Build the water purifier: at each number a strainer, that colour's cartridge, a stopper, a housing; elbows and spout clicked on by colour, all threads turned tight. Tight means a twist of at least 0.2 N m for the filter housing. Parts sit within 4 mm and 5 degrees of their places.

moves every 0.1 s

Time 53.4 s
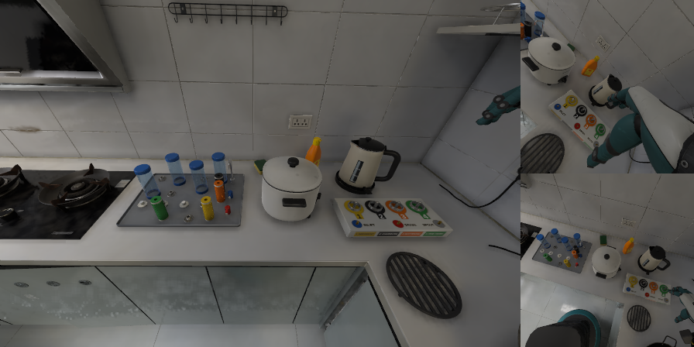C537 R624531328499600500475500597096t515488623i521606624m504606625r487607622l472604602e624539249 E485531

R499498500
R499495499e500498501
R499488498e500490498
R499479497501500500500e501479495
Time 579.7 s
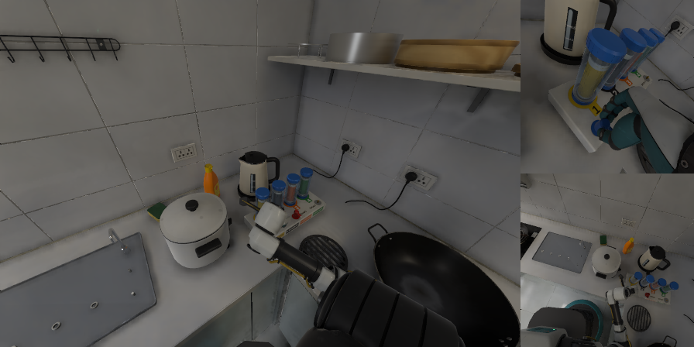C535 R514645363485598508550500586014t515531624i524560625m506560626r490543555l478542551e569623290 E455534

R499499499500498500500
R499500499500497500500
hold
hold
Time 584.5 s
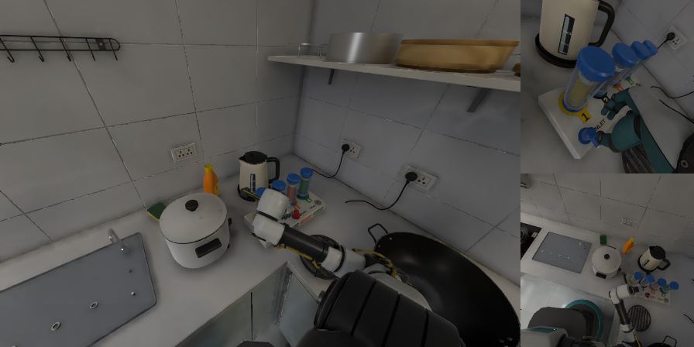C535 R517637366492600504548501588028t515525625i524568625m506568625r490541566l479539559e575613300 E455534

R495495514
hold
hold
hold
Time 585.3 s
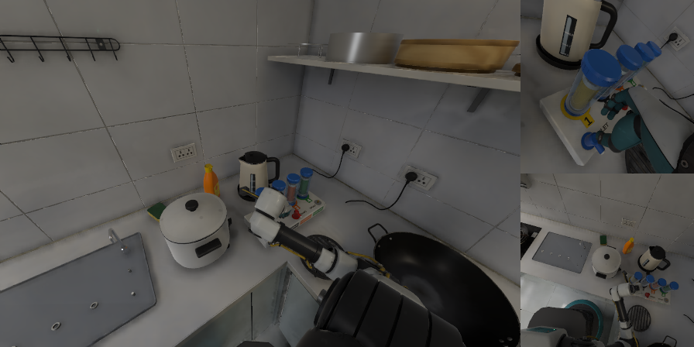C536 R516639368492600504548501588028t515525625i524568625m506568625r490541566l479539559e570617299 E455534

R497511497
R498509498
R499508499
R500508499
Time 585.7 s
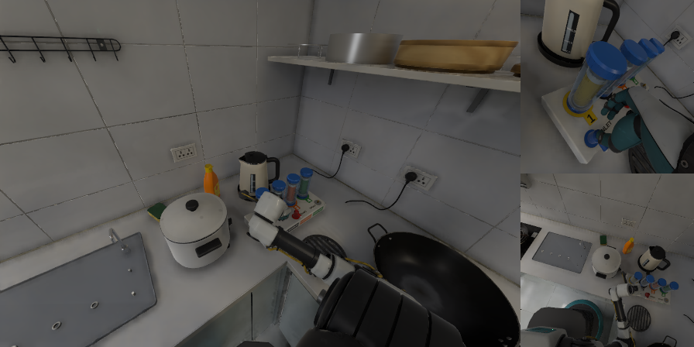C535 R516641368492600504548500588027t515526624i524568625m506568625r490541566l479539559e568620297 E455534

hold
hold
R500511501
R500516500
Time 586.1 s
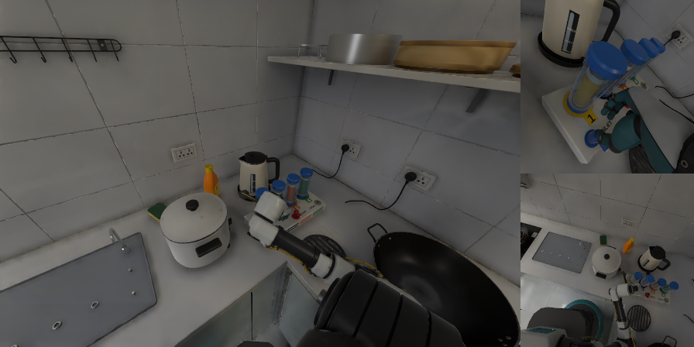C535 R516642368491600504548500588027t514526624i524568625m506568625r490541566l479539559e569620298 E455534

R500519500t501498501
R501522500
hold
R502520501t503497502
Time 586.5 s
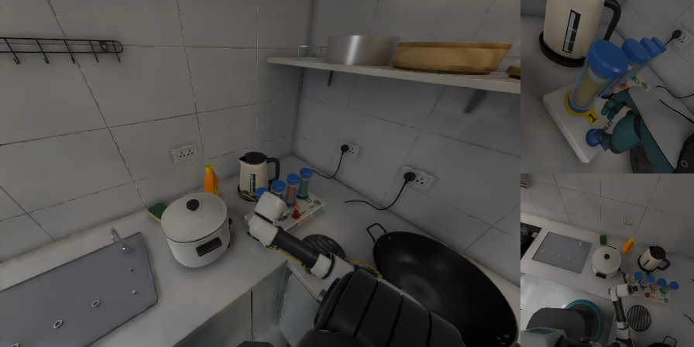C535 R515642369491599504547501588026t513527623i524568625m506568625r490541566l479539559e568620299 E455534

R502509501
R502498501t503496502
R501495501t503496502
hold
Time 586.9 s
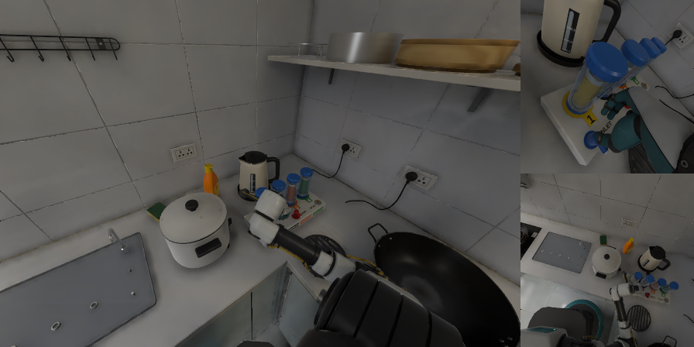C536 R516641368492600503548502588030t516523625i524568625m506568625r490541566l479539559e569619297 E455534

Rt502499501
Rt499501499
R499497498t498502499
hold
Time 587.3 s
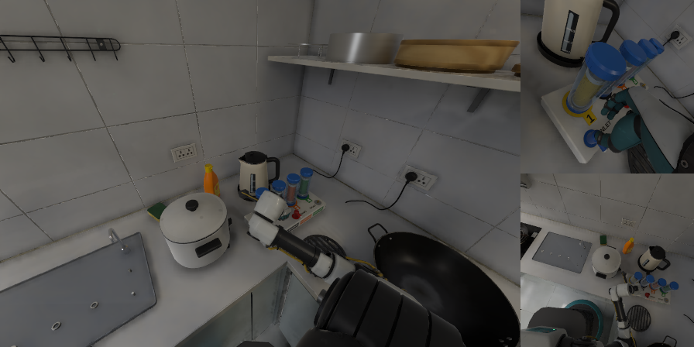C535 R516641367492600504548500588029t516524625i524568625m506568625r490541566l479539559e569620297 E455534

hold
R497498496501500502500
R494497489503500505500
R493499485504500506500
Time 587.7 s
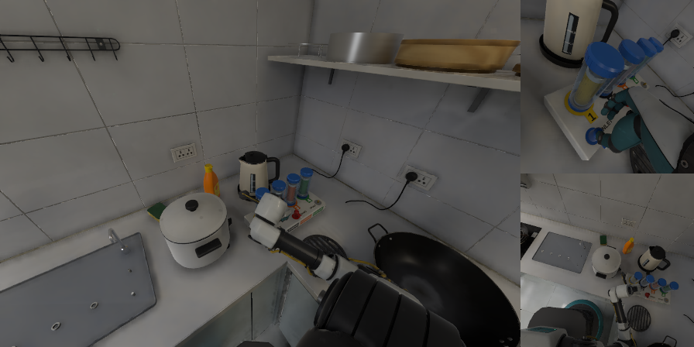C536 R515640365488599506548500588028t515525624i524568625m506568625r490541566l479539559e570619296 E455534

R494505486503500505500
R496510491
R497513496
R498511499
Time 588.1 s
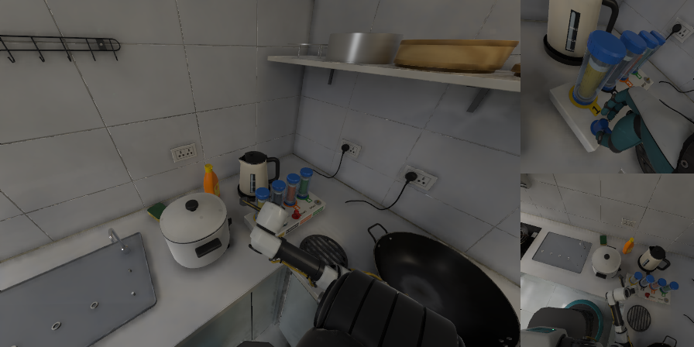C535 R514644362485599508548500588028t515525624i524568625m506568625r490541566l479539559e571622291 E455534

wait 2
R499499499
hold
Rt500505500i500496500m500496500
hold
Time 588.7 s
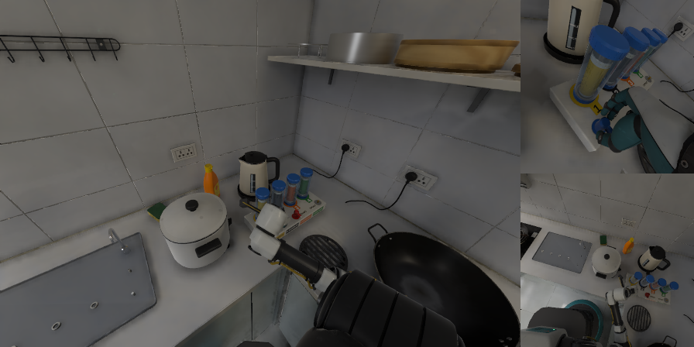C535 R514646362485599508548500588025t515527624i524567625m506566625r490541566l479539559e570623289 E455534

Rt500505500i500496500m500496500
Rt500505500i500496500m500496500
Rt500504500i500496500m500496500
Rt500500499i500496500m500495500
Rt500502499i499500500m500499500
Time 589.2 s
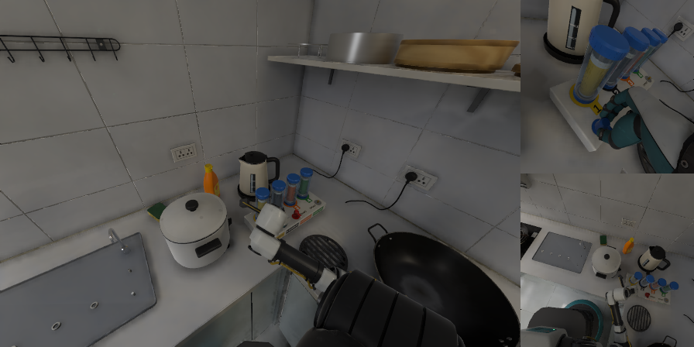C535 R514646362485599508548500588017t515530625i524562625m506562625r490541566l479539559e570623289 E455534

Rt500509497i499498499m500497498r500500499l500500499
Rt501516496i499495498m500495497r500500497l501500497
Rt501514497
Rt501512497r500500497
Rr500500497l501500498
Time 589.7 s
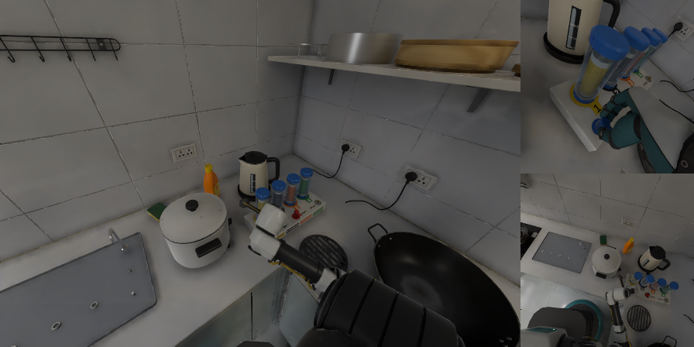C535 R514646362485599508548500588015t515532624i524562625m506562625r490540562l479539556e570623289 E455534

Rt501512496l501500498
R499497500t501513496r500500497l500500498
R499496500i499494498m499494498r500500497l500500498
R499495500l500500498
Rt501515495i499493498m500493497r500501497l500501498
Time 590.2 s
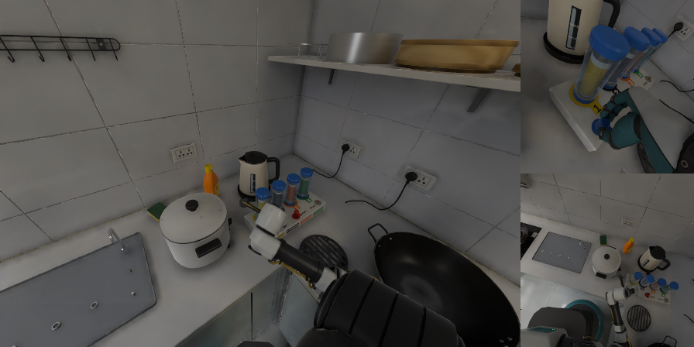C535 R514645362485599508548501588015t515532624i524562625m506561625r490540559l479539553e570622289 E455534

R499496500t501517495m500493497
Rl500501499
Rr500501499l500501499
Rt500509498i499497499m500497499
R499495500t500500499i500499500m501500500r500500501l500500501
R499494500t500498500i500502500m500502500r500499501l500499501
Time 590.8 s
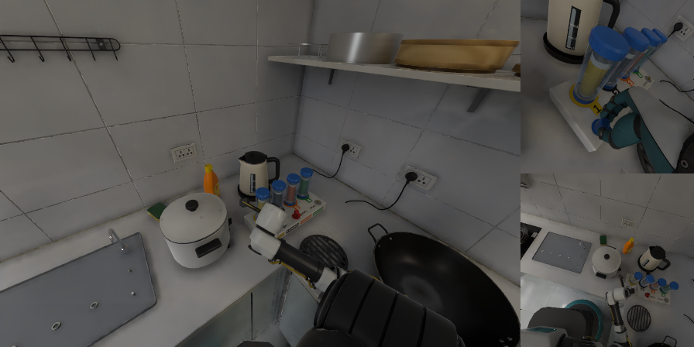C535 R514645362485599508548501588016t515531625i524562625m506562625r490542557l478541552e570622290 E455534

Rt500496500i500504500m500504500
R499492499t500497500i500505500m500504500
R499486500i500503500
R501482504m500502500r500500502l501500502
